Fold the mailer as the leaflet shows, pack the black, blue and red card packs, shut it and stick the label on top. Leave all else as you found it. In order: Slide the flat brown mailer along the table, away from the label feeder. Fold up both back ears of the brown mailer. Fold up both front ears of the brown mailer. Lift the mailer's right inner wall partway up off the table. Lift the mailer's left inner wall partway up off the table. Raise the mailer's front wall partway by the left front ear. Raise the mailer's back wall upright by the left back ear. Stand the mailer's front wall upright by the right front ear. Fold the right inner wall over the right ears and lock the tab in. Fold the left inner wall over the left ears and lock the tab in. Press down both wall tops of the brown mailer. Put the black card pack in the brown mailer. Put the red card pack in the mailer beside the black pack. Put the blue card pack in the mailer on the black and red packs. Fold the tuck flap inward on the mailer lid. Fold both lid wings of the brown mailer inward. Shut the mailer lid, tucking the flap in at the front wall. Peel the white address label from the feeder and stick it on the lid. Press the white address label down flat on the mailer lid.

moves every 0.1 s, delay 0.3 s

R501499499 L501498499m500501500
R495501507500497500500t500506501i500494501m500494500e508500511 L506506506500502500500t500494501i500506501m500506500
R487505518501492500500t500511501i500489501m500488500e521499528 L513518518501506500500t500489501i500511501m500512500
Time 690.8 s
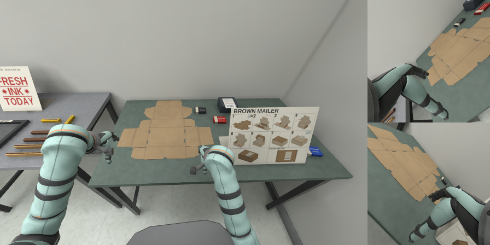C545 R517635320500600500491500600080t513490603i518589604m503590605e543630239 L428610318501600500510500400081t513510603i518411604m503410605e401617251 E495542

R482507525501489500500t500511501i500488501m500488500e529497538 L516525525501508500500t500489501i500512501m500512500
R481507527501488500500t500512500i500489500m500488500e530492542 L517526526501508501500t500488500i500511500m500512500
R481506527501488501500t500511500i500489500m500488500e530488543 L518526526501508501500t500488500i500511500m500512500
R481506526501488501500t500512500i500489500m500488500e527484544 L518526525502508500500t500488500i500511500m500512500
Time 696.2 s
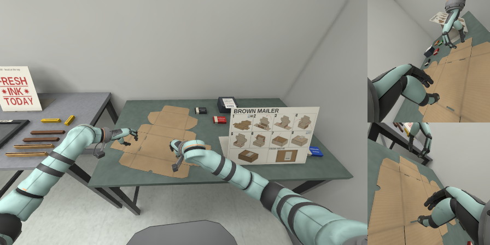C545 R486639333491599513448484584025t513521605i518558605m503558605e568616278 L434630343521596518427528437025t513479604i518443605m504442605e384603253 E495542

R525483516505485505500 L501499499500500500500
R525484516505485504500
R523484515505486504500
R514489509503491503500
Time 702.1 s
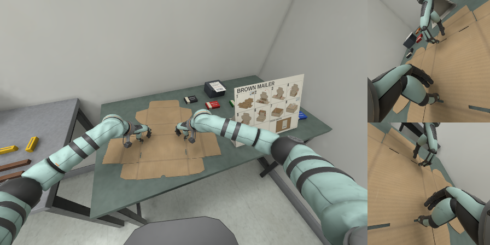C548 R494642350500600503420498560024t513521605i518558605m503558605e576589297 L447642346500600504432502427024t513479604i518443605m504442605e391595267 E495542

R498512496 L498510496
R498510497 L499510497
R499507498 L500507498
R501506499 L500506499
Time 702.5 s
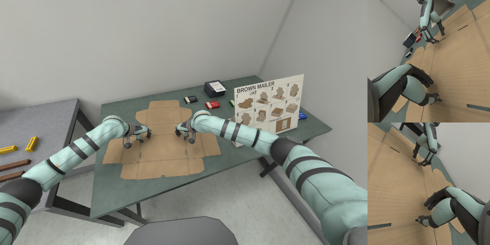C548 R494644350500600503420498560024t513521605i518558605m503558605e575590297 L447644346500600504432502427024t513479604i518443605m504442605e391596267 E495542

R501506498 L500505499
R500506495500502500500 L499505498500502500500
R498506492500503500500 L497505497499503500500t501501501
R495506487500504500500 L495505494499505500500
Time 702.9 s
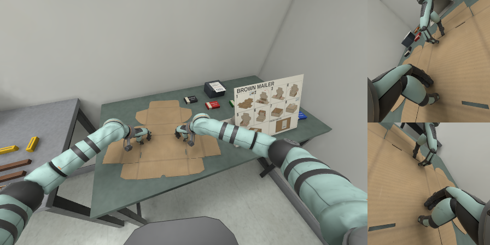C548 R494646350500600503420498560024t513521604i518558605m503558605e574592297 L446646346500600504432503427024t513479604i518443605m504442605e391597266 E495542

R493505480500506500500t505497501 L493505491500506500500t501500500i500503499m500501500
R493505477499507500500t507496501 L492505490500507500500t501496499i500506498m500503499
R493505480499506500500t509496502 L493505491500507500500t501495499i500507498
R495505487499504500500t510497502 L495504495t501498500i500504500
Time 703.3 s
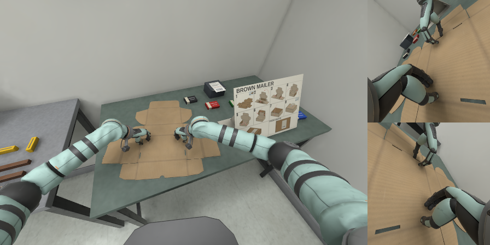C548 R492647348500600504422498563022t507523603i517558605m503558605e574593295 L445647345500600503429503430023t513477604i518441606m504442605e390597266 E495542

Rt511497502i501500500 L498503498t501502501
R499501497t512497501 L498499499t501504501i500500501m500499500
R499495497500500501500t512496501 L498494498t500504501i500499500m500499501
R499486498 L499484499t500503501
